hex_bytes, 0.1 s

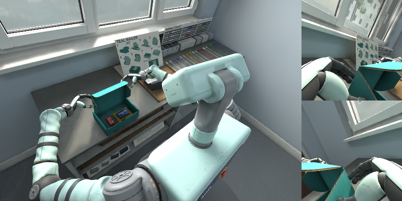R -64 640 659, -43 36 -83, -90 -6 44, 40, tips 13 13 104, 18 65 105, 3 65 105. L -225 639 514, 88 36 32, 33 5 -94, 41, tips 12 -12 105, 18 -65 106, 4 -66 105. Base. Camera 1537, 11 75 66, 99 -14 0

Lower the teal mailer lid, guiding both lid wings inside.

7F67B08357CA7BB7628328008008008008008008008008007F784A83783B7B88AC80F800800800800800800800800800800800800
